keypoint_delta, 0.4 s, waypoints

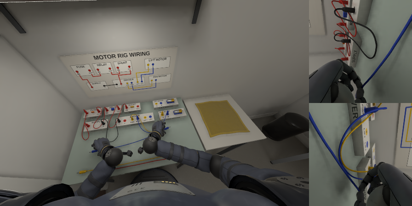R 63 638 288, 66 71 25, -36 0 93, 0, tips 17 39 108, 19 53 109, 6 44 67, -10 41 60, -21 40 54. L -325 639 158, -67 71 -21, 29 0 -96, 0, tips 17 -40 107, 19 -52 108, 7 -44 67, -10 -40 60, -21 -41 54. Base. Camera 677, 0 78 62, 100 0 0

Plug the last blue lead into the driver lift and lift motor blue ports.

R501498502499502498499502498t501506497i501494497m500500499r500500500l500500500 L501498503502500495500500503t502489493i502510494m500499497r500498497l500500498 B500500500
